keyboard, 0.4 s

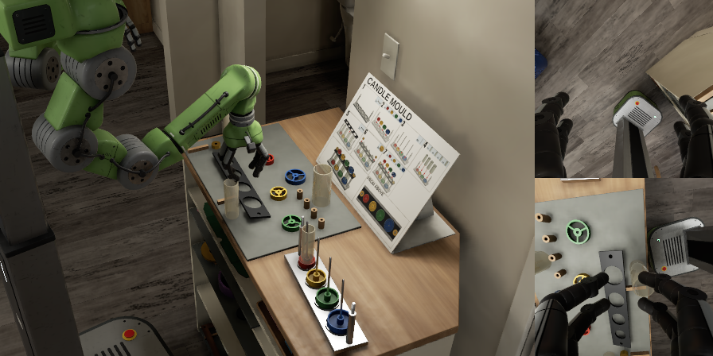R -55 1044 1378, 1 100 0, -95 1 -32, 34, tips 18 -25 147, 18 25 146, -18 25 146, -18 -26 146. L -460 951 1900, 0 100 0, 95 0 -32, 126, tips 18 74 147, 18 -74 147, -18 -74 147, -18 74 147. Base. Camera 1200, 0 61 79, 100 0 0

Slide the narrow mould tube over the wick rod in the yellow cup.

R> a28 f12 w2
